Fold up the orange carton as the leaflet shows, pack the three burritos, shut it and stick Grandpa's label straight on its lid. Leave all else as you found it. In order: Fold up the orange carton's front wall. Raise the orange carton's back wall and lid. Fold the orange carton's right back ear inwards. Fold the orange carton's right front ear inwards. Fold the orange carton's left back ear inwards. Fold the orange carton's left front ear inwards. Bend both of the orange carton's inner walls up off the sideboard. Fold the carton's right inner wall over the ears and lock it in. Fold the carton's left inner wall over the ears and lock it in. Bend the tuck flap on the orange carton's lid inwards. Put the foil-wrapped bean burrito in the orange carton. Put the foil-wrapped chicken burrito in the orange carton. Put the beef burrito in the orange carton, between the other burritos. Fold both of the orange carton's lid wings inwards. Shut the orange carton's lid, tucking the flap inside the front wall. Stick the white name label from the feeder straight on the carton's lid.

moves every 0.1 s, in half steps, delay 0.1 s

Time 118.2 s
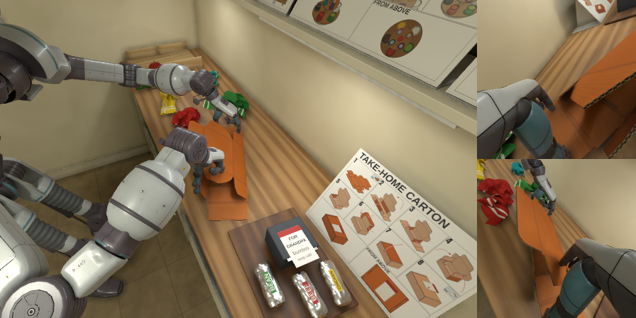C545 R476671401494599491557510581075t521493653i521623655m508555593e408642290 L487693498499600500401499517057t521494653i521389654m509446593e362656557

R552568518e516516534
R552564512e514512530 Li500500501
R546566506e510514526
R540574502i499504499 Li500502500
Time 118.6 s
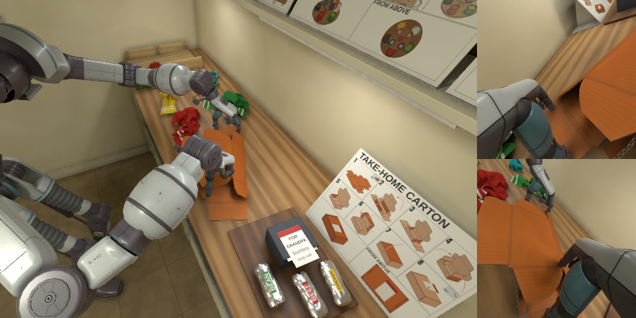C545 R486679405496600494556507583074t521493653i523620656m508555593e410646296 L486693498499600500401499517056t521493653i521387654m509446593e362656556

R528572498i499505498 Li500503500
Li500504500
Ri504495502 Lt510501501i500503501
R502526500490498510500i505492503
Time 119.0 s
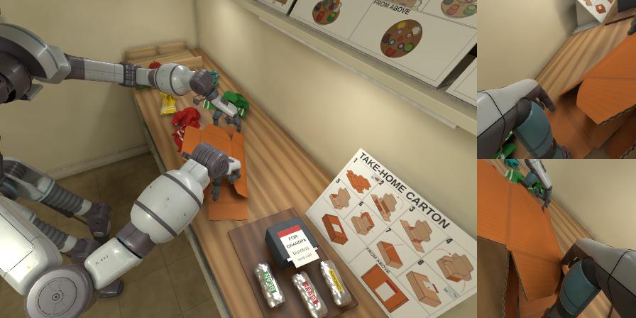C545 R490685405497600495557506582079t521493653i518630652m508555593e410648298 L487693498500600500401499517057t521495653i521389654m509446593e362656557

R520510496494488518500i506491503
R542492492498476524500i507490503 Lt510500500i500503500
R556484490500470528500i506490503
R558482490502470528500i503493501
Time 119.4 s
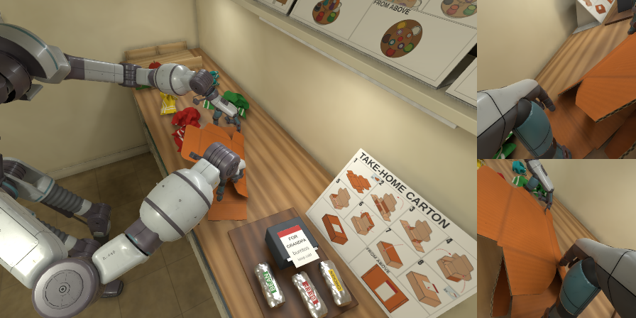C545 R495683404489599495547509588075t521493653i523622655m508555593e413647301 L487693498500600500401500517057t522495653i521390654m509446593e362656557

R558486490508470526500i501499499
R558494488512472522500i500505497 Lt509498501
R560502482516474520500i499509496 Lt509498501
R560510476520478518500i499510495
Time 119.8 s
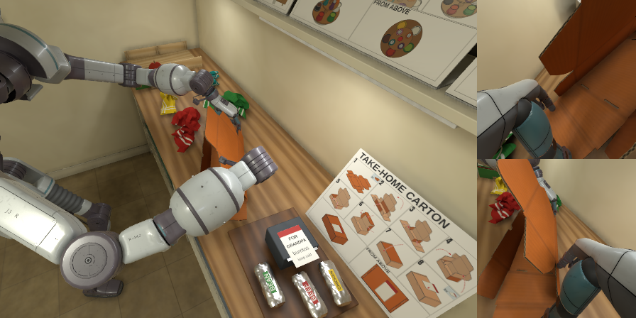C545 R505679401473596499526508596073t521493653i524618656m508555593e423642315 L487693498500600500401500517058t522496653i521390654m509446593e362656557

R550518460518490508500i498508497 Lt509497501
R538524444512504498500i498503500 Li500502501
R526528430508514490500i498498502e474516446
R518528434506520484500e458524424 Lt508496501
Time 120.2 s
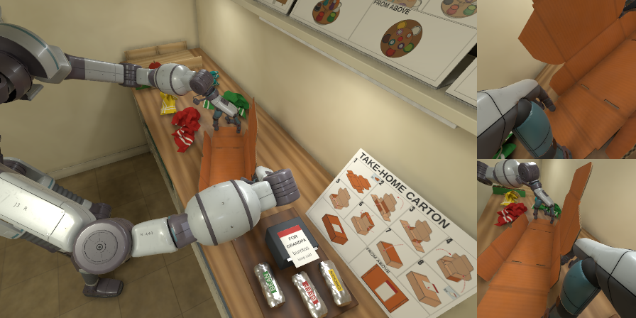C545 R514682392469595509522498598078t521493653i522627653m508555593e426640322 L487693498500600500401500517058t522496653i522390655m509446593e362656557

R504526454504524478500
R492516480502526476500 Lt508496501
R480512494500528474500
R478510498500526474500 Li499502500
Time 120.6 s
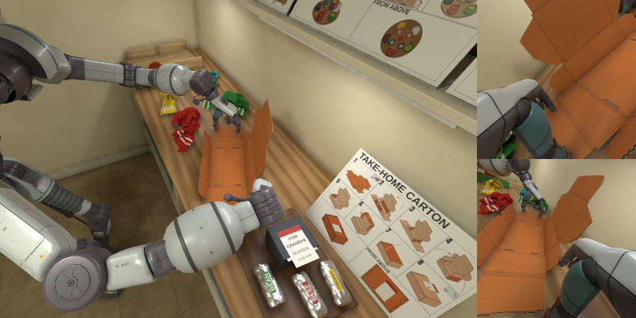C545 R514685384486598515537491592076t521493653i521624654m508555593e416646306 L487693498500600500401500517057t522495653i522390655m509446593e362656557

R486508500502518482500 Lt508495501
hold
hold
hold
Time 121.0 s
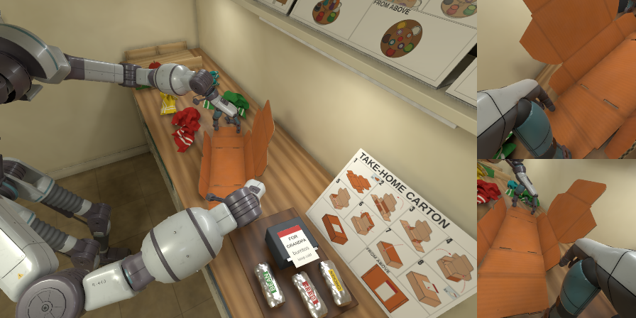C545 R511686384499599517546486588076t521493653i521624654m508555593e407650295 L487693498500600500401500517057t522495653i521390655m509446593e362656557

R504506502 Lt508495500
hold
hold
R502506502 Lt508494501
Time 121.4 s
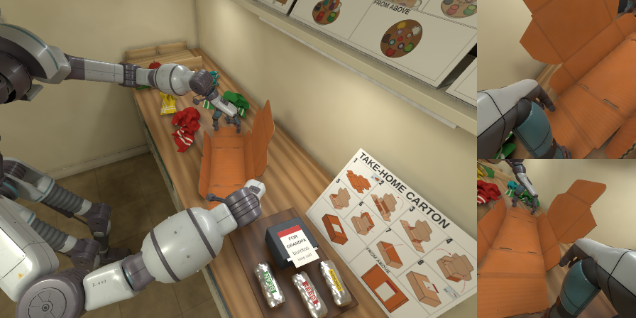C545 R511686384499599517545485588076t521493653i521624654m508555593e407650295 L487693498500600500401500517057t521495653i521390655m509446593e362656557

Li500503500
hold
Ri501499500
R506508502
R490510502498500496500 Lt508493501
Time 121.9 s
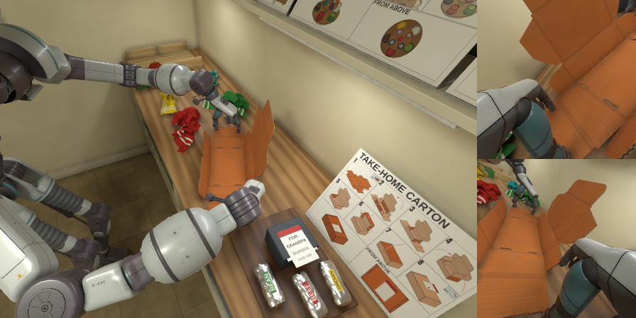C545 R511686384499599517545485588076t521493653i521624654m508555593e407651295 L487693498500600500401500517057t522495653i521389654m509446593e362656557

R460514506496502486500
R442514510494498478500i500500501
R450512512492488474500
R470506514488480474500
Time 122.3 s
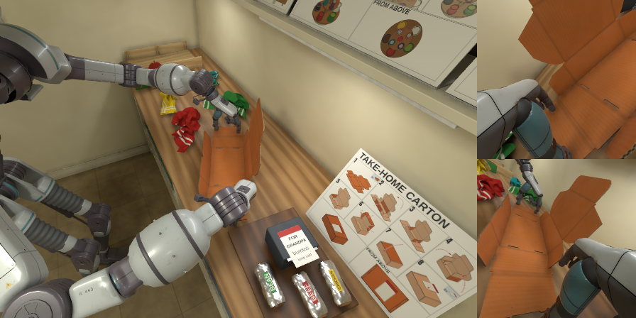C545 R504687384508599515544484588076t521493653i521624654m508555593e400653289 L487693498500600500401500517057t522495653i521389654m509446593e362656557

R482508516484476478500e492492486 Li500504501
R484510518482476482500e502488494
R486512520480474484500 Lt507493501i500504501
R490508528480472488500
